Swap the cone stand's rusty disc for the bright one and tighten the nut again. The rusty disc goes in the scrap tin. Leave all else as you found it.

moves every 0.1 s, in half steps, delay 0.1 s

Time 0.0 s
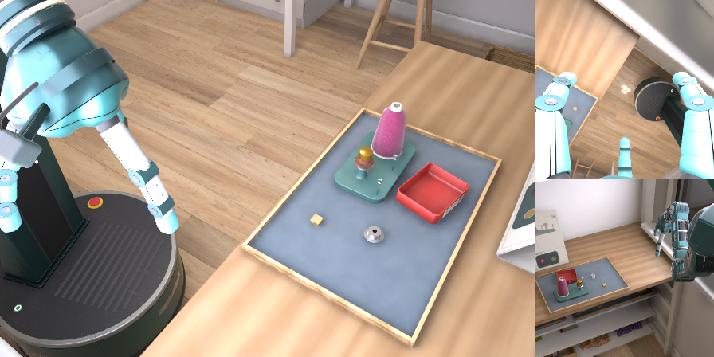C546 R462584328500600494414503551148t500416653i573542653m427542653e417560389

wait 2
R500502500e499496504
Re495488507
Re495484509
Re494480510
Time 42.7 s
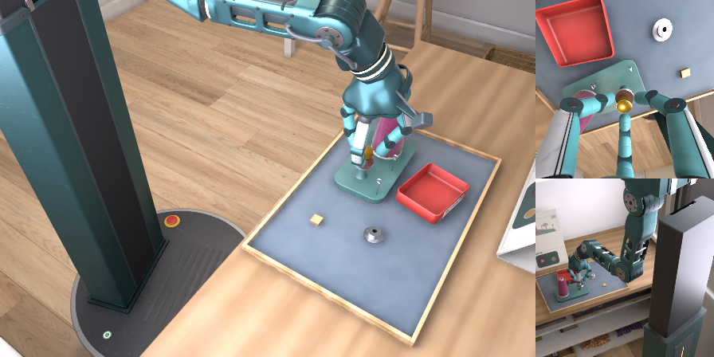C546 R543630393500600500400500495034t500474652i522513652m479512652e464561414

Rt500505500i496498500m503498500
R502500501500498500500
Rt500505500i496497500m504498500
R500500500500496500500t500505500i495497500m504498500
R500500500500486500500t500505500m504498500
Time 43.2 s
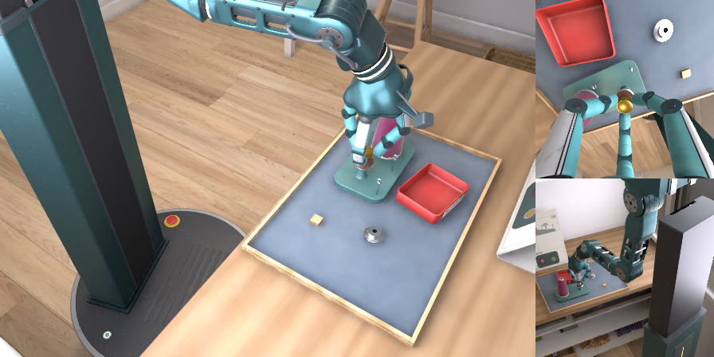C546 R543630393500600500400500494024t500480652i518510653m482510652e464561414

R500500500500474500500t500503500i495497500m504498500
R498500499500454500500i498499499m501500500
R498500499500434500500t500505497i493496496m505497497
R500500500499416502500t500509495i489494493m510494494
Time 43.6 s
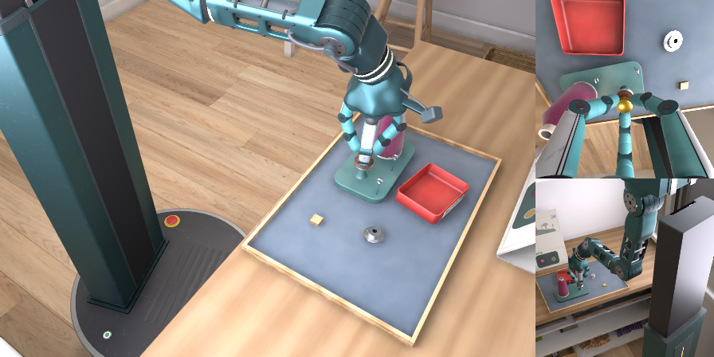C546 R543630393501600500405500468020t500482653i516509653m484509653e465561413

R500500500501402503500t500511495i487492493m512493494
R501498498502396501500
R501498498501396498500m510494495
R501498498500396500500
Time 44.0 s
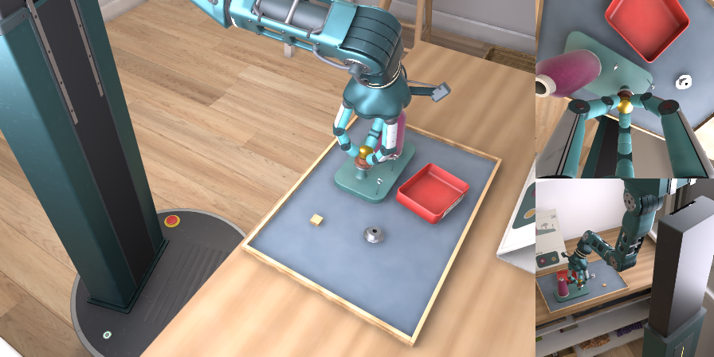C546 R543631393500600500451500413018t500483652i515509652m485509652e475558407

R501498498499396502500
R501498498499396502500
R501498498500396500500
R501498498500396500500
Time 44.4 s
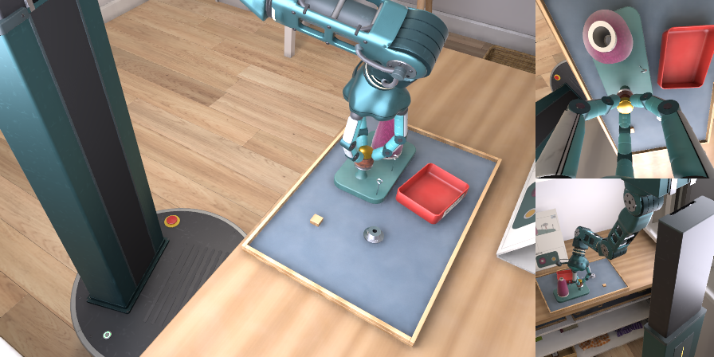C546 R543631393500600500528500404018t500483652i515509652m485509652e489552402

R500498500499396502500
R502498501499396502500
R502498501500396500500
R502498501498396499500
